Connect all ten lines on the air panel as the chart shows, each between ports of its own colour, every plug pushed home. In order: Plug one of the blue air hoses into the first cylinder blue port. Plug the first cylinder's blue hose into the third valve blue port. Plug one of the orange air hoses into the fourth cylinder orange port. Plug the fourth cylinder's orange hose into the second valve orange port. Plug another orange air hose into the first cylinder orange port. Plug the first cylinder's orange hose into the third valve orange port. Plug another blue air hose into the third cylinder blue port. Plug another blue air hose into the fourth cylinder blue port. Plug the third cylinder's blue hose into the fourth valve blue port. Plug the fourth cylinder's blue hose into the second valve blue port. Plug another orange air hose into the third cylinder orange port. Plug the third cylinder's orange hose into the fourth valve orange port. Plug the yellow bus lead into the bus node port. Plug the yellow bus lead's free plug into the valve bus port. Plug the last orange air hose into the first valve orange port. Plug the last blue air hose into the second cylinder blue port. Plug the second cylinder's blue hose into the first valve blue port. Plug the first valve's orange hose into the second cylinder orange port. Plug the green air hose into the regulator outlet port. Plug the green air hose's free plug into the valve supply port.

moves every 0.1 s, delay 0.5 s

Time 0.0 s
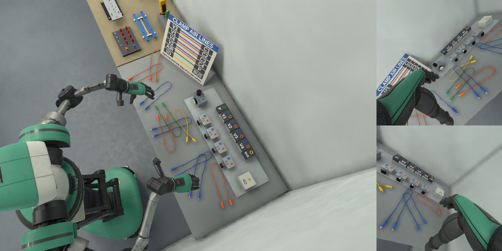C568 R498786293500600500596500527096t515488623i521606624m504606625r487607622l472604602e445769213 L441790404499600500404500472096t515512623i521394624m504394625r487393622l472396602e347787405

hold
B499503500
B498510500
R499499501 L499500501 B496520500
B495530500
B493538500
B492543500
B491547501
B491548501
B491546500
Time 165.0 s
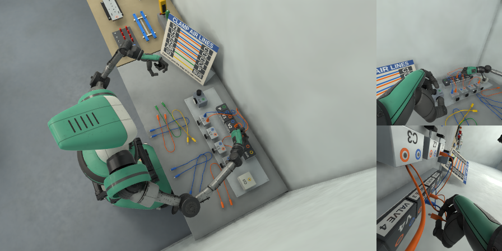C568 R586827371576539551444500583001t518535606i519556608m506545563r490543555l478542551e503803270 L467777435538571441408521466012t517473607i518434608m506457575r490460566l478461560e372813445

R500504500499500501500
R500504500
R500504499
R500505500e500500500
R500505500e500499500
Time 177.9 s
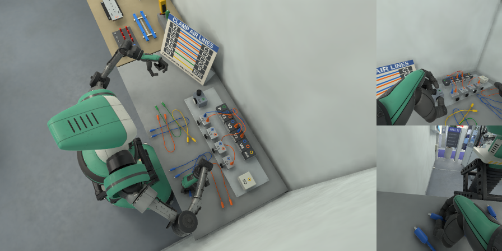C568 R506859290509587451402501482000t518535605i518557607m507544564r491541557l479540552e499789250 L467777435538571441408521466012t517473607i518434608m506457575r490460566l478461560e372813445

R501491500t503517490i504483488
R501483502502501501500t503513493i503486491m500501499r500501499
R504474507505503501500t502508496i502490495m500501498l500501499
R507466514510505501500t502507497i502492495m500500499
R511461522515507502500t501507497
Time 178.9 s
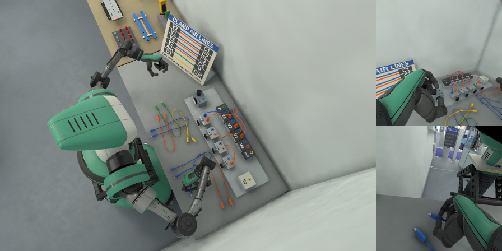C568 R508849293507590458401501486001t518535605i519557608m507546561r490543555l478543550e499785248 L467777435538571441408521466012t517473607i518434608m506457575r490460566l478461560e372813445

R524494554527512498500t503519489i504481487e506504510
R523494554527512496500t503521488i504479486e504506508
R522489552526512495500e503506507
R521481551526512494500e501505504
R520474548527512492500e500503501
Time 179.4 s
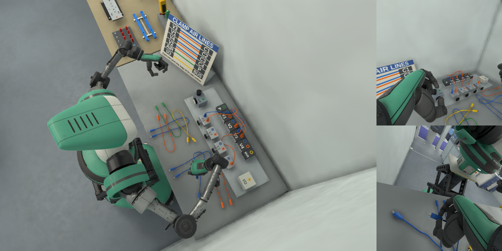C568 R517832314501600497400501505001t518535605i519557607m507545562r490543555l478542551e500781248 L467777435538571441408521466012t517473607i518434608m506457575r490460566l478461560e372813445

R519471545526512491500
R520476538526512490500
R524488527526512489500
R527505513524511489500
R528521499522511489500
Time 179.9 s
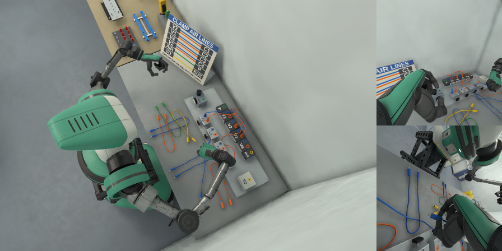C568 R530826343511590541403500526001t517535606i518556608m507545563r490543555l478542551e502783253 L467777435538571441408521466012t517473607i518434608m506457575r490460566l478461560e372813445

R527533492519510490500
R523538493514507492500
R517534499508504495500t504519489i505481486
R511527505504502497500t504520488i505481485
R506519507t504521487i505480484e498518510
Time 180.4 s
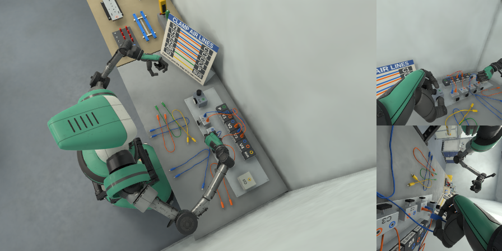C568 R542816361536561571411500545001t517535606i518556608m507545563r490543555l478542551e500788251 L467777435538571441408521466012t517473607i518434608m506457575r490460566l478461560e372813445

R502512505t503517490i504483488e497515508
R501506502500501500500t503513493i503487491m500500499l500501499
Rt502509496i502490494
R500501500l501500500
hold
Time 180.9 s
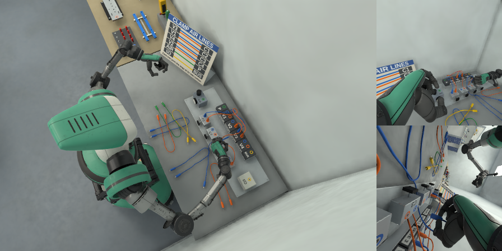C568 R554831360550540577416500555001t517535606i518556608m507545563r490543555l478542551e496799251 L467777435538571441408521466012t517473607i518434608m506457575r490460566l478461560e372813445

hold
hold
hold
R499502500499500500500
R499504500498500500500
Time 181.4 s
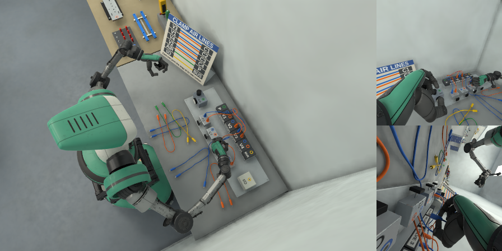C568 R555834361551539577417500555001t518535606i518556608m507545562r490543555l478542550e495803253 L467777435538571441408521466012t517473607i518434608m506457575r490460566l478461560e372813445

R498504501497500501500
R498504501497500501500
R498505501
R498505501498500500500
R499505500
R499504500
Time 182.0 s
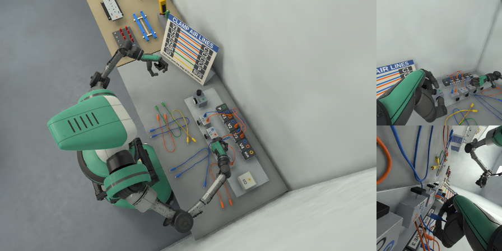C568 R554836362551541576417501555001t518535606i518556608m507545562r490544555l478542550e495803253 L467777435538571441408521466012t517473607i518434608m506457575r490460566l478461560e372813445

R500505500
R500505500
R500505500
R499504500
R499505500
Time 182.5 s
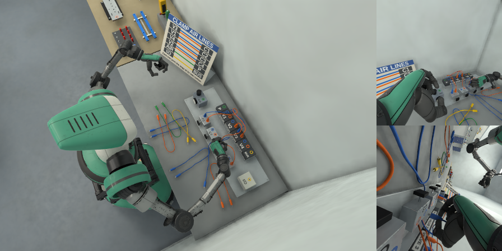C568 R554838362550544574417502555001t518535606i518556608m507545562r490544555l478542550e495803254 L467777435538571441408521466012t517473607i518434608m506457575r490460566l478461560e372813445

R500506500t502511495i502489492m500500501r500500501
R500507500t503513494i503487491
R501508500t503515492i501484488
R502509498t504517491i499481486
R501509499t506519490i503481486
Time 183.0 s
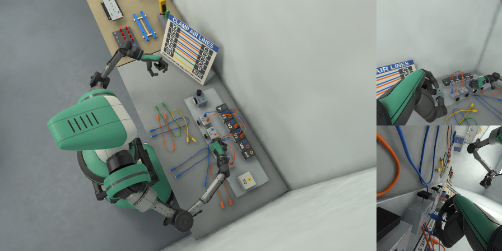C568 R553841362551544574417502555001t518535606i518556608m507545562r490544555l478542550e495804254 L467777435538571441408521466012t517473607i518434608m506457575r490460566l478461560e372813445

R501510499t506521488i504479485
R501511499
R500511500i505480485
R500511500
R500513500
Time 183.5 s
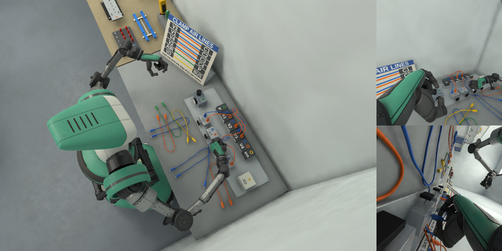C568 R553842362551543575417502555001t516535606i519557608m507545562r490543556l478542550e495805255 L467777435538571441408521466012t517473607i518434608m506457575r490460566l478461560e372813445

R501501500500500500500t505520488i505480486
R501500500499500501500
hold
hold
hold
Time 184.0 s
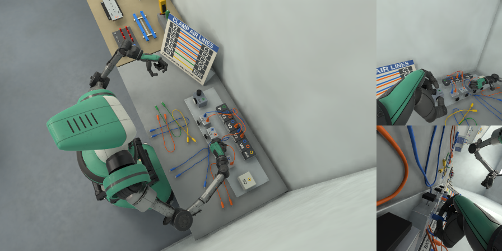C568 R553843362551543575417502555001t515535605i518557608m507545563r490543556l478542550e495806255 L466777435538571441408521466012t517473607i518434608m506457575r490460566l478461560e372813445

hold
R500501500t504518489i504482488
Rt502508496i502492496
Rt500499500i500500501
Ri500501500
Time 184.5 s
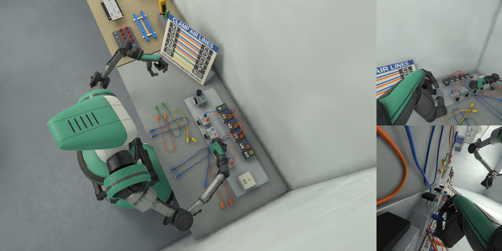C568 R554843362550544574417502555001t516535605i518557608m507545563r490543556l478542550e495806255 L467777435538571441408521466012t517473607i518434608m506457575r490460566l478461560e372813445

R500502500t500498500i499502499
Rt500497500i499502499
Rt500495501i499504499
Rt501492502i499508500m500499505r500500503l500499501
Rt501496500i499506500m500499506r500498506l501498505
Rt501499500m500500506r500497507l500498504
Rm500500506l501499506
R500498500t501500500m500499505r500500502
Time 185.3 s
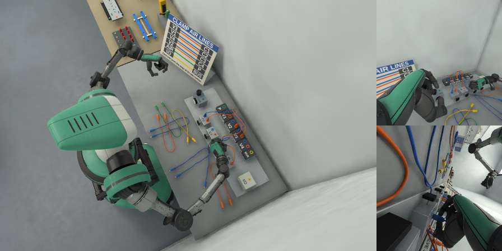C568 R553844362550544574417502555004t515533605i518559608m507545563r490543556l478542550e495806255 L467777435538571441408521466012t517473607i518434608m506457575r490460566l478461560e372813445

R499495499t501500500m500499504r500500502l500500504
R498490497r500500502l500500502
R496485494
R493480489
R490476485
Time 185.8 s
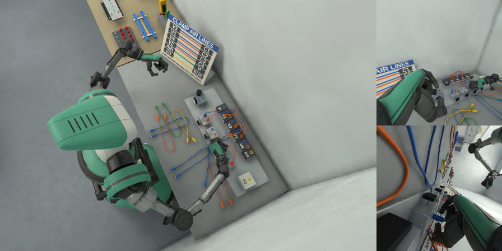C568 R553844362550544574417502555013t516527606i517566608m507545570r490541563l478539556e495806255 L467777435538571441408521466012t517473607i518434608m506457575r490460566l478461560e372813445

R492471486497499502500
R496466492493499505500e506477493
R505463503489499508500e516478509
R510464513485499510500e525481526
R506473514481499512500
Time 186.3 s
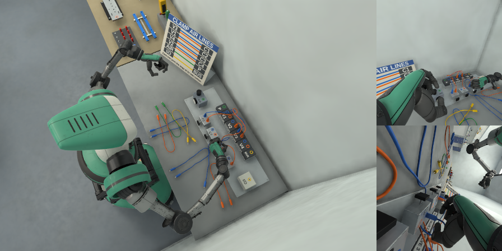C568 R552838359551544574417502556013t517527606i517566608m507543574r490541566l479539559e494803251 L467777435538571441408521466012t517473607i518434608m506457575r490460566l478461560e372813445

R496486508479500513500
R481498496478500514500
R468504485478500514500
R460508479478499514500
R458511478478499514500e500491496
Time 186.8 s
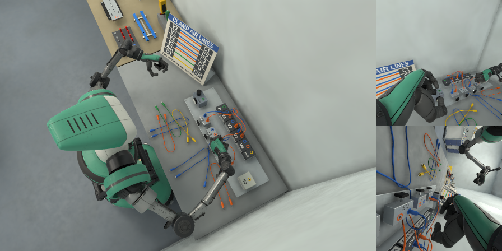C568 R551821358544559567416501554013t517527606i517566608m507543574r490541566l479539559e499793251 L467777435538571441408521466012t517473607i518434608m506457575r490460566l478461560e372813445

R457516478478499514500e500494497
R456521478478499514500e500499499
R453521477478499515500e499501498
R451516475478499514500
R449511473478499514500
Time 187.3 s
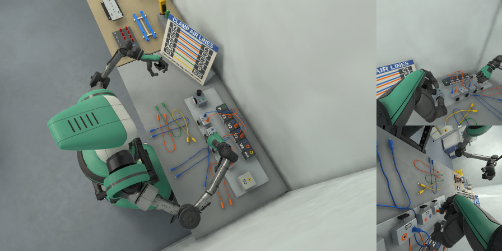C568 R539821354526589539415501553013t517527606i517566608m507544574r490541566l479539559e504787258 L467777435538571441408521466012t517473607i518434608m506457575r490460566l478461560e372813445

R448510473478499514500
R451516475478499514500
R455524478479499513500
R464533483482500512500e500512506
R474537488486500509500
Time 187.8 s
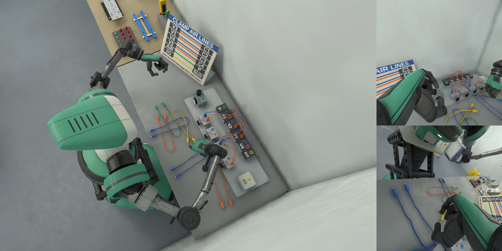C568 R515830340502600501414501552013t517527606i517566608m507544574r490541566l479539559e503785256 L467777435538571441408521466012t517473607i518434608m506457575r490460566l478461560e372813445

R485534493492500506500
R492528496496500503500
R497520498
R499512500
R500505501
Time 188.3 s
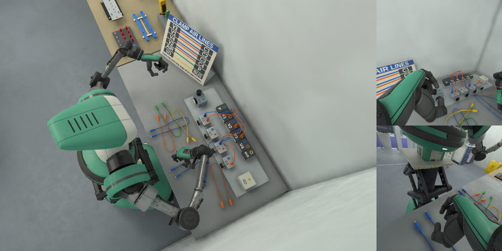C568 R491841327480591464414500550013t517527606i517566608m507544574r490541566l479539559e502789256 L467777435538571441408521466012t517473607i518434608m506457575r490460566l478461560e372813445

hold
R500500500
hold
hold
R498500500
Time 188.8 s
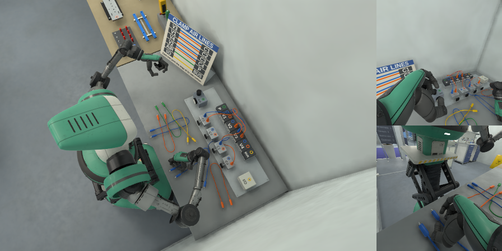C568 R486854324475586457414500550013t517527606i517566608m507544574r490541566l479539559e502795258 L467777435538571441408521466012t517473607i518434608m506457575r490460566l478461560e372813445

R496500500
R495501499
R495501499500501500500
R495501500
R495500500500501500500
R495501500500501500500
R496501500
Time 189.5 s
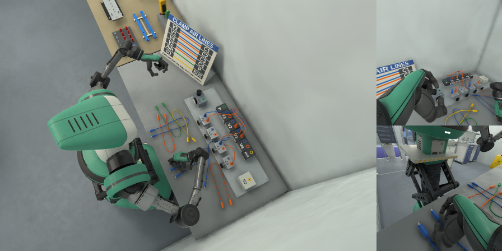C568 R485854325475587457414500550013t517527606i517566608m507544574r490541566l479539559e502795258 L467777435538571441408521466012t517473607i518434608m506457575r490460566l478461560e372813445

R497502499500501500500
R499504499
R500505500
R500505500
R500506500
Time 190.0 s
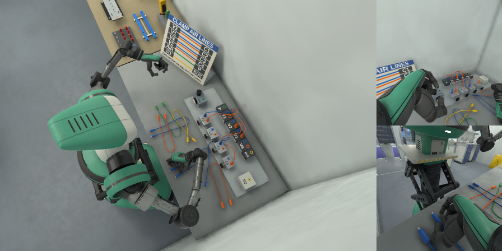C568 R483855324474587457414500552013t517527606i517566608m507544574r490541566l479539559e501795257 L467777435538571441408521466012t517473607i518434608m506457575r490460566l478461560e372813445

R499506500
R499506500
R500505500
R500500500
hold
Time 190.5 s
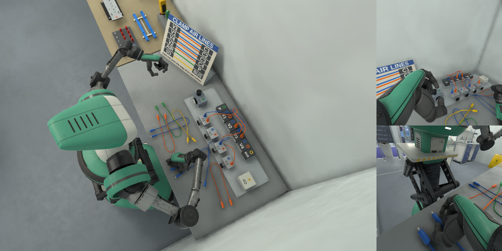C568 R482857324474587457415500552013t517527606i517566608m507544574r490541566l479539559e501796257 L467777435538571441408521466012t517473607i518434608m506457575r490460566l478461560e372813445

hold
Rt499500500
hold
hold
hold
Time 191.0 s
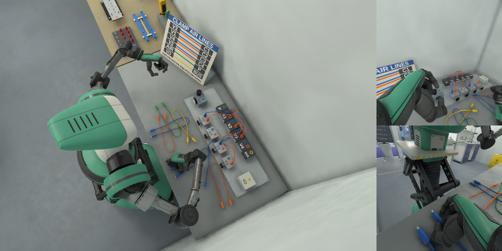C568 R482859324474587458415500552012t518527606i517566607m507544574r490541566l479539559e501797257 L467777435538571441408521466012t517473607i518434608m506457575r490460566l478461560e372813445

Rt500505500i501495500
hold
Ri501495500
Ri500495500
R500501500t500501500i500495500
Rt500498500i500499500
Rt500507496i501493495m500500498r500500499l500500499
Rt501515492i503486491m500500497r500500497l500500497
Rt502520489i504483488m500500497l501500497
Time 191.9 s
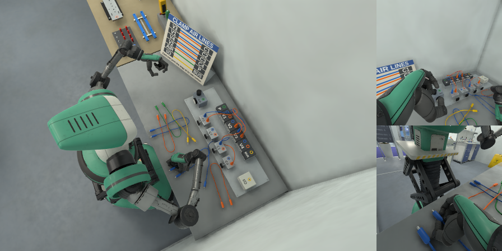C568 R482859324474587458415500552006t518532606i518562608m507544574r490541566l479539559e501797257 L467777435538571441408521466012t517473607i518434608m506457575r490460566l478461560e372813445

Rt502514493i503487492m500500497r500500497
Rt501512495i502488494m500500497r500500497l501501498
Rt501507498i502491497m500500497l500500498
Ri501491496m500500497r500500497l500500498
Rt501508496i499490494m500500497l500500498
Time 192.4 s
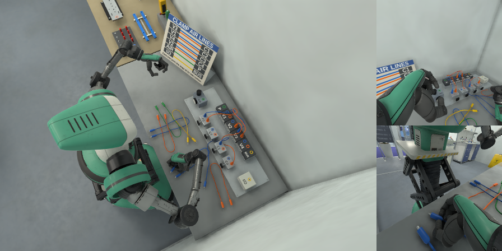C568 R482859324474587458415500552001t518534604i519557606m507544572r490541564l478539558e501797257 L467777435538571441408521466012t517473607i518434608m506457575r490460566l478461560e372813445

Rt502511495i501488493m500500497r500501497l500501498
Rt502513493i502486491m500500497l500501498
Rt502515492i503485490m500501498
Rt502517490i502483488m500501498r499501499l500501499
Rt502515492i501484490r499501499l500501499
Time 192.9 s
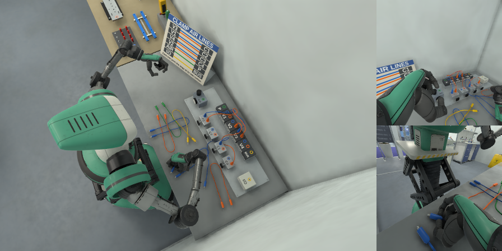C568 R482859324474587458415500552000t517535605i520557608m507544567r490541560l479540554e501797257 L467777435538571441408521466012t517473607i518434608m506457575r490460566l478461560e372813445

R500501500t503516490i503483488
R500500500t504518489i504481487r500501499
R500499500
R500497500
R501491500t502514492i503485490
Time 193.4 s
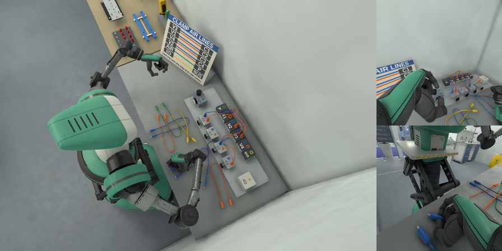C568 R482859324474587458415500552000t517535605i520557608m507545563r490542557l479541552e501797257 L467777435538571441408521466012t517473607i518434608m506457575r490460566l478461560e372813445

R502484501501501499500t502510495i502489493m500501499r500501498l500501499
R506475506503503498500t502507497i502492495r500501499
R511467511505505497500
R517461517507507495500l500499500
R523459523509509493500
